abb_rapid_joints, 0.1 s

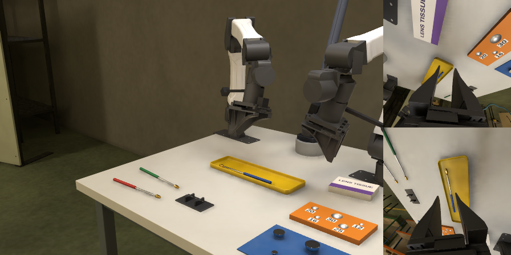R joints 58 7 99 62 104 -38, 287 -68 121, 30 4 -95, -95 -8 -31, 35. L joints 7 -15 117 74 71 -62, 259 256 120, 3 -33 -94, 94 33 -9, 30. Camera 1141 833 498, -58 -76 -28, -79 62 -4
T_ROB_R: MoveAbsJ [57.6,7.2,99.0,62.4,103.8,-38.4], vmax, fine, tool0;
T_ROB_R: g_MoveTo 34.7;
T_ROB_L: MoveAbsJ [7.5,-14.7,116.6,73.8,71.3,-61.5], vmax, fine, tool0;
T_ROB_L: g_MoveTo 30.5;

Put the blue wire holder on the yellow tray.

Stop;
